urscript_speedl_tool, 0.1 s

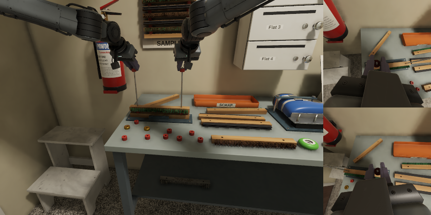R 87 142 745, -9 71 70, 99 0 13, 20. L -130 142 775, 28 71 65, 92 0 -39, 20. Base. Camera 402, -1 41 91, 100 3 0

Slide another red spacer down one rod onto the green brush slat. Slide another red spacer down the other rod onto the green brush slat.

speedl(in_tool([-0.066, 0.007, 0.083, -0.01, -0.24, -0.01]), a=5) # right
rq_move(228) # right
speedl(in_tool([-0.065, 0.002, 0.083, 0.00, -0.11, 0.01]), a=5) # left
rq_move(223) # left
set_base([0.000, 0.000, 0.00])
